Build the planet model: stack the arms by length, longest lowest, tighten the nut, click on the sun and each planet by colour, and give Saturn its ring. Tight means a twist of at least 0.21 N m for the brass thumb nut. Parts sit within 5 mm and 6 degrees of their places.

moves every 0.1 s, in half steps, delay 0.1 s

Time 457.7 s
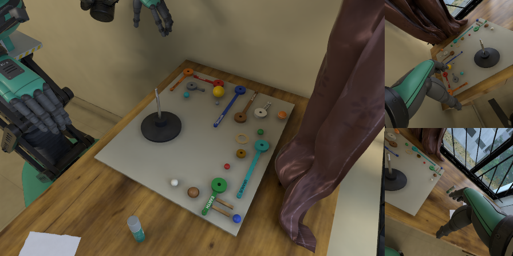C548 R415600351499600500586501449096t515488623i521606624m504606625r487607622l472604602e329579316 L464597449500600499414500551096t515512623i521394624m504394625r487393622l472396602e408606514

hold
B503499500
B509497500
B518494500
B527492500
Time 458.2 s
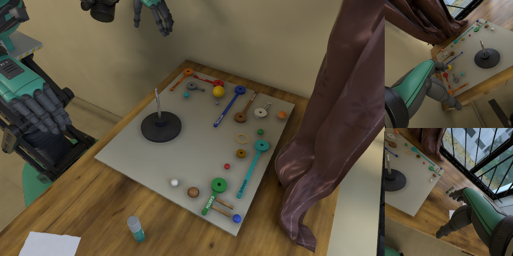C548 R417600349500600500586500449096t515488623i521606624m504606625r487607622l472604602e331579313 L466596447500600499414501551096t515512623i521394624m504394625r487393622l472396602e410606511

B533490501
B536489501
B537488501
B535489500
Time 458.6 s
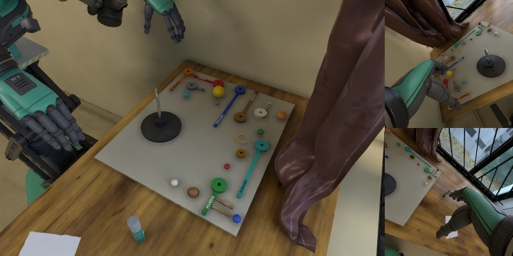C548 R429601337499600500586501449096t515488623i521606624m504606625r487607622l472604602e342580301 L477597435500600499414500551096t515512623i521394624m504394625r487393622l472396602e420606500

B530491500
B523493500
B515495500
hold
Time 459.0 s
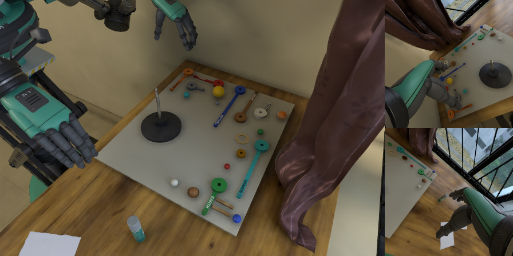C548 R436601328499600501586501449096t515488623i521606624m504606625r487607622l472604602e349579293 L485597427500600499414500551096t515512623i521394624m504394625r487393622l472396602e428606492

hold
hold
hold
hold
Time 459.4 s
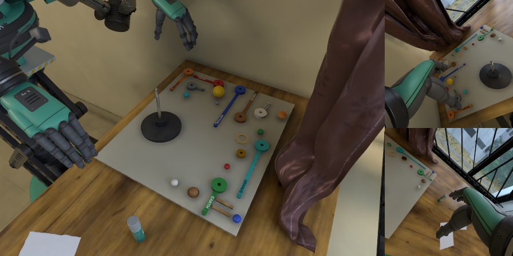C548 R435600329500600500586500449096t515488623i521606624m504606625r487607622l472604602e349579293 L484597428500600499414501551096t515512623i521394624m504394625r487393622l472396602e428606492

hold
hold
hold
hold
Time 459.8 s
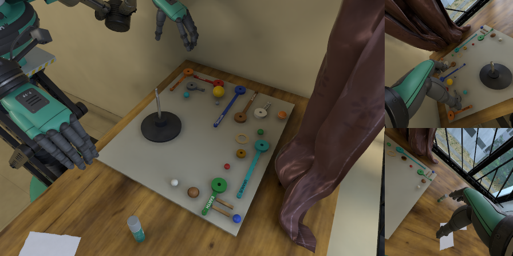C548 R436600329499600500586501449096t515488623i521606624m504606625r487607622l472604602e349580293 L484597427500600499414500551096t515512623i521394624m504394625r487393622l472396602e428606491

R500506500e503516503 L500506500
R502522499e507546508 L502522499e502514506
R502540499501500502500e512574511 L502540499501500502500e503528510
R499552498e510586512 L502550499e501538510
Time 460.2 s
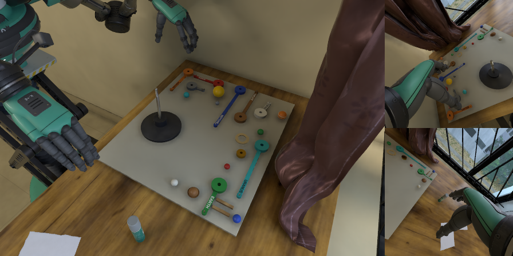C548 R436605329499600500586501449096t515488623i521606624m504606625r487607622l472604602e350588295 L484602427499600499414500551096t515512623i521394624m504394625r487393622l472396602e428609493

R499556498e508586512 L502554499e500544508
R500548500500500500500e511578509 L500546500e502542508
R500542500e515572508 L498540501e506542505
R498538501e515572508 L498538501e508540504
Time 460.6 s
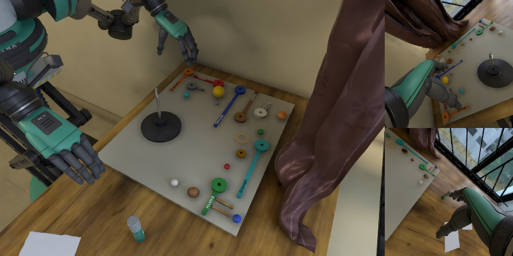C548 R436615328499600501586501449096t515488623i521606624m504606625r487607622l472604602e352601296 L485611427499600499414500551096t515512623i521394624m504394625r487393622l472396602e428616494

R498532501e520572511 L498532501e512538505
R498516501e526564511 L498516501e518530503
R498502501e518538511 L498502501499500498500e513512502
R498496501499500498500
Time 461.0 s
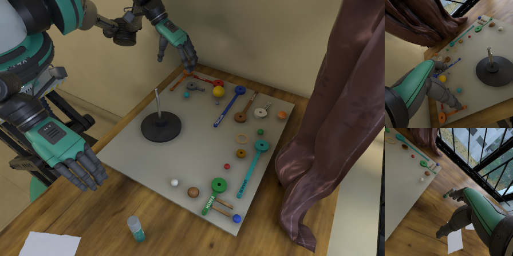C548 R436620329499600501586501450096t515488623i521606624m504606625r487607622l472604602e357618299 L485617427500600499414500551096t515512623i521394624m504394625r487393622l472396602e431624495

R498496501 L498496501
hold
hold
hold
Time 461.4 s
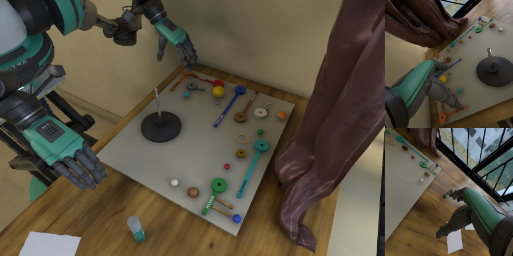C548 R436620329500600500586500450096t515488623i521606624m504606625r487607622l472604602e356617299 L484616427500600499414501551096t515512623i521394624m504394625r487393622l472396602e430624495

Li501500500r500507501l500501500
Li502500500m501500500r500533498l502518507
Lm502500500r502561474l505549500
Li502500500r502553453l507562474
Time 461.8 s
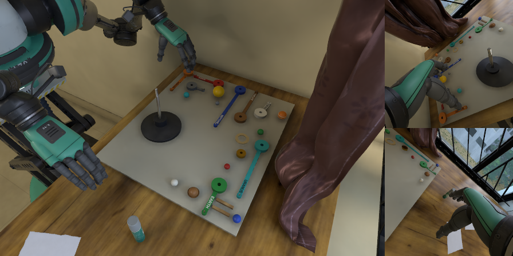C548 R436620329500600500586500450096t515488623i521606624m504606625r487607622l472604602e357617299 L484616427500600499414501551096t515512623i523395624m505394625r486432617l473419609e430624495

Lr504528453l505542454
Lr502506474l503515462
Lr500501492l500499483
Lr500500495l501499494
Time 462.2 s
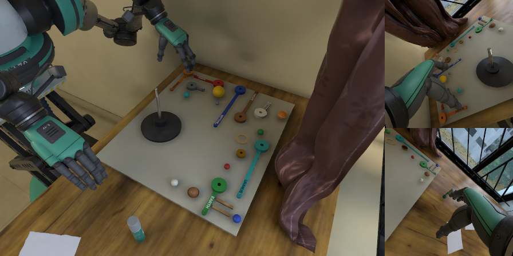C548 R436620329500600500586500450096t515488623i521606624m504606625r487607622l472604602e357617299 L484616427500600499414501551096t515512623i524395624m506394625r490460570l478462563e430624495

L507502502t500495501i500508501m500505500l500499496
L523508506498498501500t500490501i500514501m500511500r500500497
L545516511497494503500t500489501i500514500m500512500l500500499
L570524518497490503500t500487500i500511500m500512500
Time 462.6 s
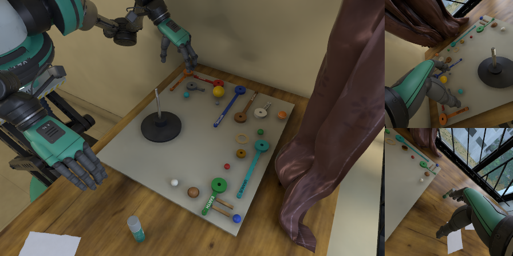C548 R436620329500600500586500450096t515488623i521606624m504606625r487607622l472604602e356617299 L489618428499600498413500549082t515503624i524408625m506404625r490460566l478461559e431624495

L587530523494486502500t500488500i500510500m500512500
L594534525494486502500t500488500i500506500m500511500
L596534527494486502500t500494500i500504500m500505500
L596534527494486502500t500499500i500501500m501500500
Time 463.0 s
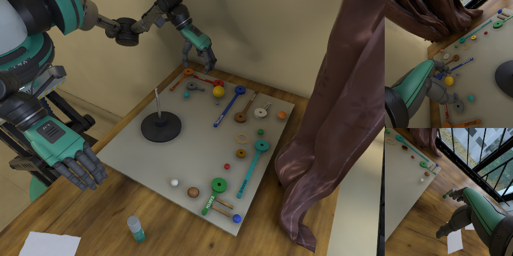C548 R436620329500600500586500450096t515488623i521606624m504606625r487607622l472604602e356617299 L508624433497600494409500540057t515489624i524417625m506417625r490460566l479461560e434623493

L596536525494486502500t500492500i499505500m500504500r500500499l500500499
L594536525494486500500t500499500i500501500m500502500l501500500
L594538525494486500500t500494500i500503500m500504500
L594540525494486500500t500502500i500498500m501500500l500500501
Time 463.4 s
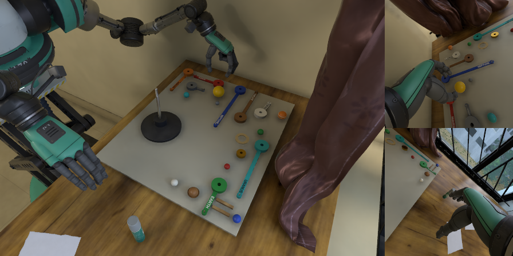C548 R436620329500600500586500450096t515488623i521606624m504606625r487607622l472604602e356617299 L528632438495599489405499531051t515486624i524420625m506419625r490460566l479461559e440621488

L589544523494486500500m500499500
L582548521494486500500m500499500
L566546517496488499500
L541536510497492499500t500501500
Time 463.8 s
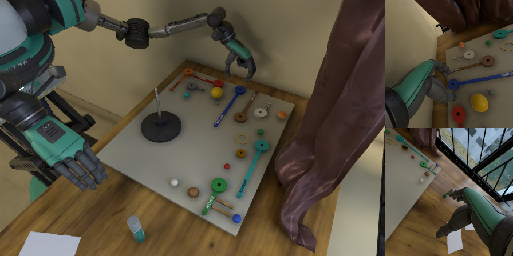C548 R436620329500600500586500450096t515488623i521606624m504606625r487607622l472604602e356617299 L545642442495599484403499523053t515487624i523419625m506419625r490460566l478461560e447619481

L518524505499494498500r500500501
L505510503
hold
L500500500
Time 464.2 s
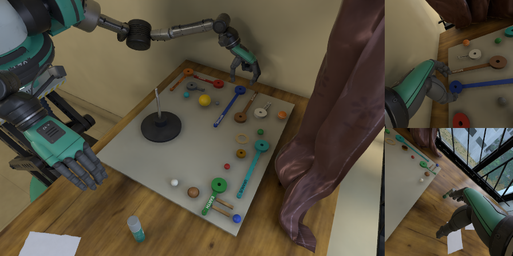C548 R436620329500600500586500450096t515488623i521606624m504606625r487607622l472604602e356617299 L548645442496599483402499520054t515488624i523419625m506419625r490460566l478461560e447619479

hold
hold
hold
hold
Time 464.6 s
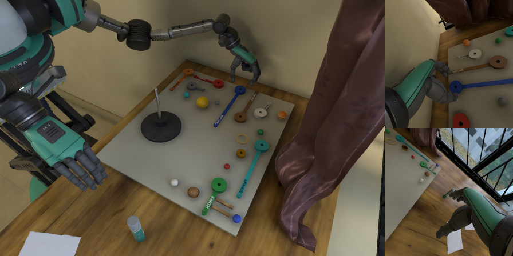C548 R436620329500600500586501450096t515488623i521606624m504606625r487607622l472604602e356617299 L548645442496599483402500520054t515488624i523419625m506419625r490460566l478461560e447619479

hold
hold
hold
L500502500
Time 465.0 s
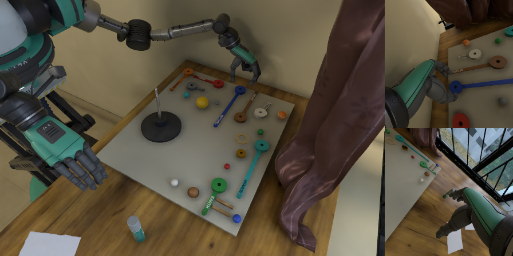C548 R436620329500600500586501450096t515488623i521606624m504606625r487607622l472604602e356617299 L548645442496599483402500520054t515488624i523419625m506419625r490460566l478461560e447619479

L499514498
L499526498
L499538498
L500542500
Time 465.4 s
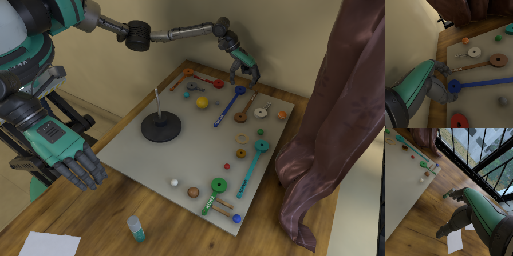C548 R436620329500600500586501450096t515488623i521606624m504606625r487607622l472604602e356617299 L548650442496599483402500520054t515488624i523419625m506419625r490460566l478461560e446621479

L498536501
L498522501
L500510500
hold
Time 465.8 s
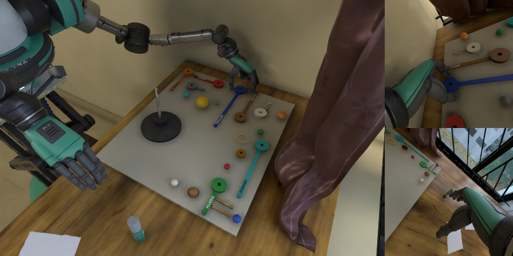C548 R436620329500600500586500450096t515488623i521606624m504606625r487607622l472604602e356617299 L548655442497599483402500520054t515488624i523419625m507419625r490460566l478461560e445622478

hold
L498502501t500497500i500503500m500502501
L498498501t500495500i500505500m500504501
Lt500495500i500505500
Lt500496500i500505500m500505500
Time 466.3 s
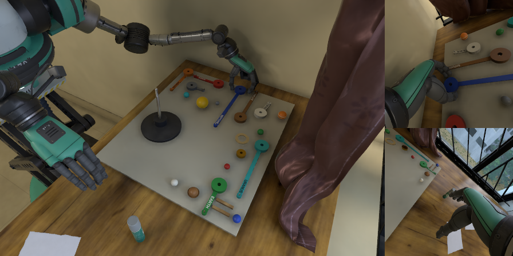C548 R436620329500600500586501450096t515488623i521606624m504606625r487607622l472604602e356618299 L548654442497599483402500520048t515484624i523422625m507421626r490460566l478461560e445622478

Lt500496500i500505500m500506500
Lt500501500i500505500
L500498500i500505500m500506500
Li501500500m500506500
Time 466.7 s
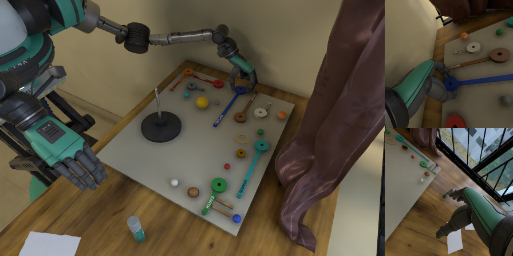C548 R436620329500600500586500450096t515488623i521606624m504606625r487607622l472604602e356617299 L548654442496599483402500520041t515483625i523428626m507426626r490460566l478461560e445622478

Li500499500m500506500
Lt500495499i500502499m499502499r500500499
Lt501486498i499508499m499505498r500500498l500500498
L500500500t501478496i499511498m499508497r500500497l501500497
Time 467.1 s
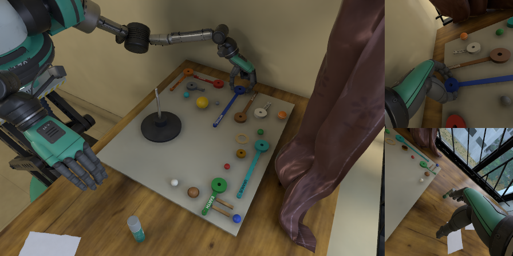C548 R436620329500600500586501450096t515488623i521606624m504606625r487607622l472604602e356618299 L548654442496599483402500520039t515484624i524429625m506429626r490460566l478461560e445622478

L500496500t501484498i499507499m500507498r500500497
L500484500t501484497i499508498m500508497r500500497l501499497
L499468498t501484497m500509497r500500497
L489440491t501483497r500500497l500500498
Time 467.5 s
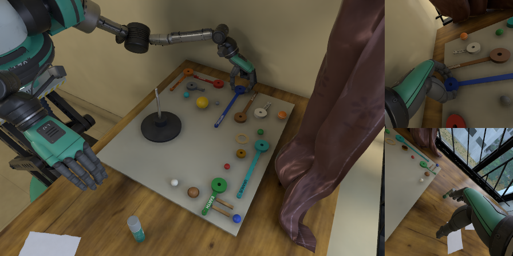C548 R436620329500600500586501450096t515488623i521606624m504606625r487607622l472604602e356618299 L548652442496599483402500520037t515482624i524431625m506429625r490460562l479460556e446621479

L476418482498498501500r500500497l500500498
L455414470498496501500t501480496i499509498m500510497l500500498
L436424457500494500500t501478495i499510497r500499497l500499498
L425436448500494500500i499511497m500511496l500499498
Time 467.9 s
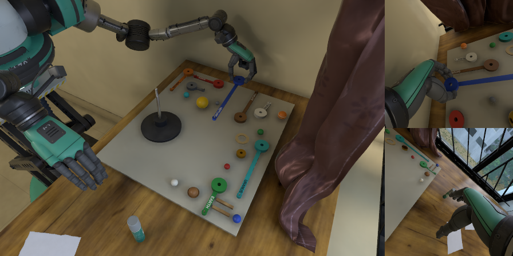C548 R436620329500600500586501450096t515488623i521606624m504606625r487607622l472604602e356617299 L541637437497598483402500518036t515482624i524431625m506430625r490460559l479460554e445621481

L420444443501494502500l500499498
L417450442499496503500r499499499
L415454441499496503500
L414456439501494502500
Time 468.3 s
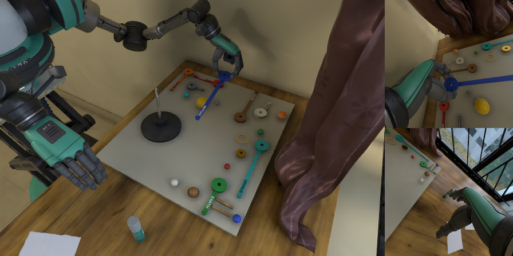C548 R436620329500600500586501450096t515488623i521606624m504606625r487607622l472604602e356617299 L524625426498598483401500514036t515482624i525431625m506430625r490459557l478459551e443623482

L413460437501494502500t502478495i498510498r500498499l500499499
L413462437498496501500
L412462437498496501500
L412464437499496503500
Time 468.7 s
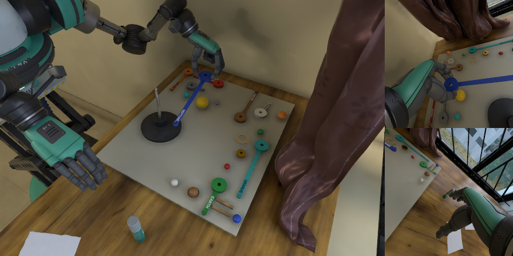C548 R436620329500600500586501450096t515488623i521606624m504606625r487607622l472604602e357617299 L508618415499598483401500510036t515481624i524431625m506430625r490457556l478458551e443624479

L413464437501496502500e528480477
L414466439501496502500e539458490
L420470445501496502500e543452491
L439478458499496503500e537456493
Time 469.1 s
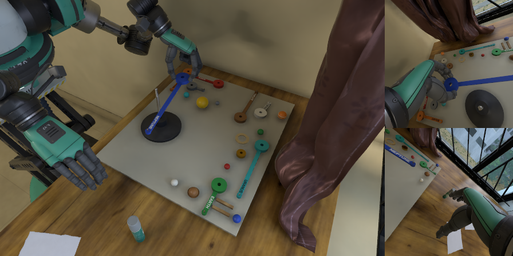C548 R436620329500600500586501450096t515488623i521606624m504606625r487607622l472604602e356617299 L488610401499599483400500506036t515481624i524431625m506430625r490457556l478458550e451618473

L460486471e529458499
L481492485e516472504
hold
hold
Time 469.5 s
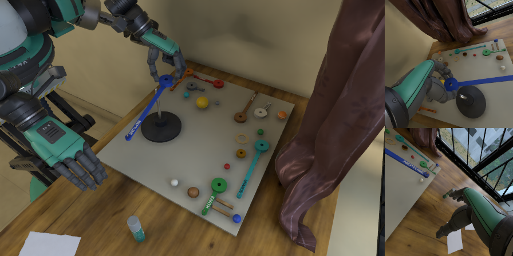C548 R436620329500600500586500450096t515488623i521606624m504606625r487607622l472604602e356617299 L480608396499598483400500505036t515481624i524431625m506430625r490457556l478458550e454612473

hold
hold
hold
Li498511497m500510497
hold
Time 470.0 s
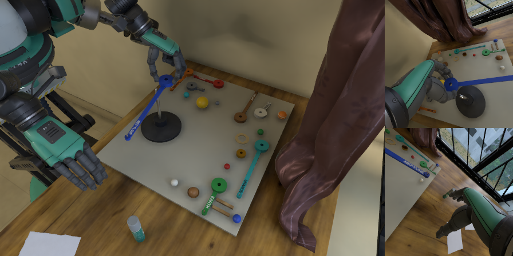C548 R436620329500600500586501450096t515488623i521606624m504606625r487607622l472604602e356617299 L481608396499598482400499505036t515481624i524431625m506430625r490457556l478458550e454612473

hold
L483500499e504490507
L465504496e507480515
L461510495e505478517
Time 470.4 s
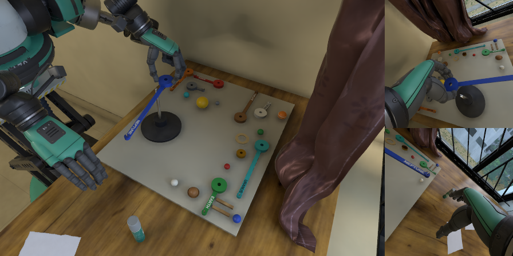C548 R436620329500600500586501450096t515488623i521606624m504606625r487607622l472604602e356618299 L478608395499598483400499505036t515481624i524431625m506429625r490457556l478458550e455610475

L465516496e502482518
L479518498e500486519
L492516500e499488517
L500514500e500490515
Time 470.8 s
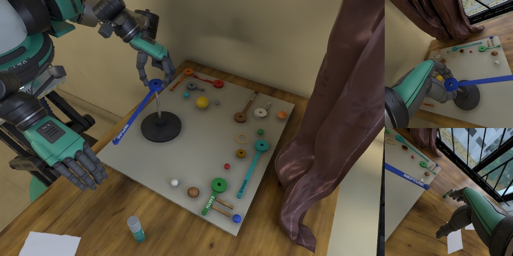C548 R436620329500600500586500450096t515488623i521606624m504606625r487607622l472604602e356617299 L472612395499598482400500505036t515481624i524431625m506429625r490457556l478458550e455607479

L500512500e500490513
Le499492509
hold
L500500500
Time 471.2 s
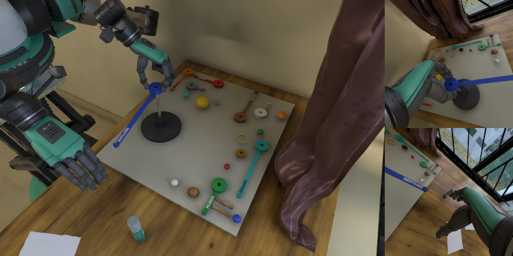C548 R436620329500600500586500450096t515488623i521606624m504606625r487607622l472604602e356617299 L473614395499598482400500505036t515481624i524431625m506429625r490457556l478458550e455606480

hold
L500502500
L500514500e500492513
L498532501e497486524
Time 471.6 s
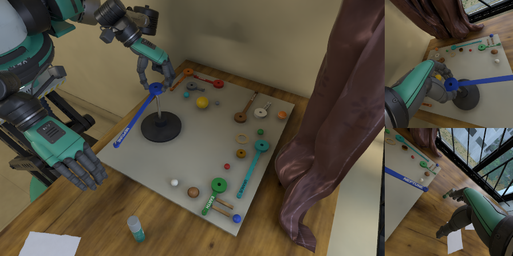C548 R436620329500600500586501450096t515488623i521606624m504606625r487607622l472604602e356617299 L473615395499598482400499505036t515481624i524431625m506429625r490457556l478458550e455605481

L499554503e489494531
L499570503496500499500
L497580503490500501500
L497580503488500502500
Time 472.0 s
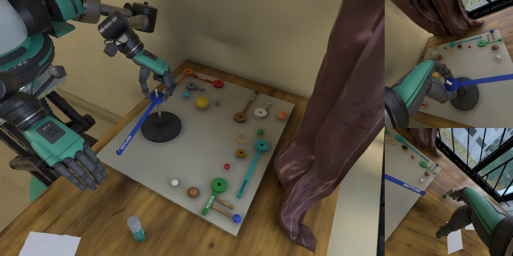C548 R436620329500600500586501450096t515488623i521606624m504606625r487607622l472604602e357618299 L473627394499598481400500505036t515481624i524431625m506429625r490457556l478458550e451605489

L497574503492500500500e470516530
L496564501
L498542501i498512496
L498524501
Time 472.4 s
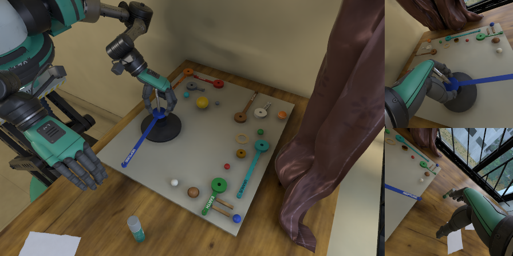C548 R436620329500600500586501450096t515488623i521606624m504606625r487607622l472604602e356617299 L473642395499597476400500505036t515481624i524431625m506429625r490457556l478458550e446608493

L498510501
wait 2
L498500501t500489499i499506499m500505499
Lt500499500i500500501m500500501
Lt500501500i500499500m500499500
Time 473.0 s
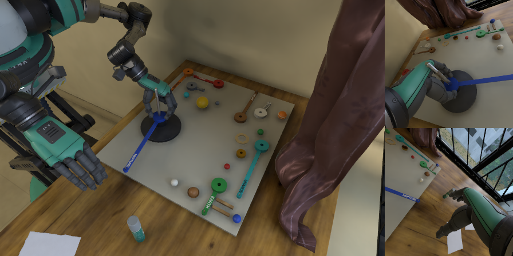C548 R436620329500600500586501450096t515488623i521606624m504606625r487607622l472604602e356617299 L473643395499597476400500505038t515482625i524430626m506428626r490457556l478458550e446609493

L500496500t500501500i500499500m500499500
L500480500t500502499i500498499m500498499
L500458500t500499500i500501500m500501500
L500426500t500505500i500494500m500494500r500500501l500500501
L502400499t500508500i500489500m500490500r500502504l500502504
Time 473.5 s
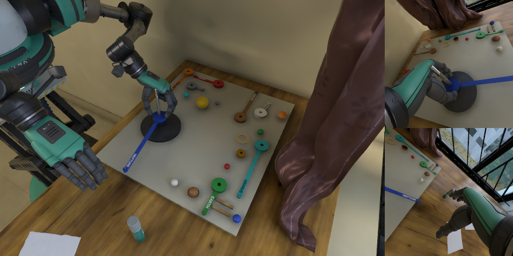C548 R436620329500600500586501450096t515488623i521606624m504606625r487607622l472604602e356617299 L473638395499597476400500504041t515483624i524429625m506427626r490457556l478458551e448607492

L502388499t500506500r500501503l501503504
L504392501502502499500r500502506l501501503
L512420505513508500500l501502503
L523454512525516499500i499499500r500500504l501502503
